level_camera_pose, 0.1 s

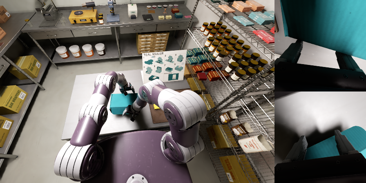R -70 844 338, -42 91 -2, -91 -42 3, 71. L -75 841 549, 24 97 6, -97 24 -3, 85. Base. Head -8 56. Camera 901, 0 83 56, 100 0 0
R483711335458591498409458503071 L481710387524597506403524497085 B500500500 E500500

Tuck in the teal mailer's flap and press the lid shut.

R482705338457590498410457502070 L482710387524597506403524495084
